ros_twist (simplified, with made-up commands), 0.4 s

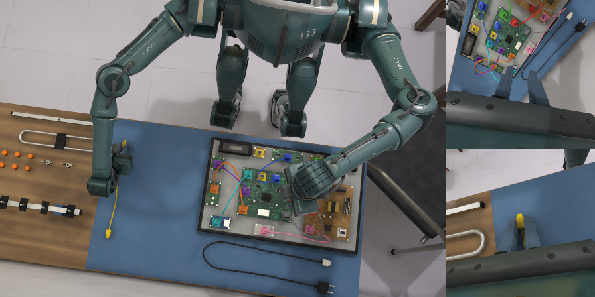R 408 -437 17, -71 2 -70, 2 100 1, 13. L 533 72 332, 8 -6 -100, 94 33 6, 26. Base. Camera 666 -87 1420, -21 -2 -98, -14 99 1

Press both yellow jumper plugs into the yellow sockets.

right_twist: {linear: {x: 0.004, y: 0.023, z: 0.057}, angular: {x: 0.03, y: -0.04, z: -0.04}}
right_gripper: {position: 0.000}
left_twist: {linear: {x: 0.000, y: 0.000, z: 0.000}, angular: {x: 0.00, y: 0.00, z: 0.00}}
left_gripper: {position: 0.034}
cmd_vel: {linear: {x: 0.000, y: 0.000}, angular: {z: 0.000}}
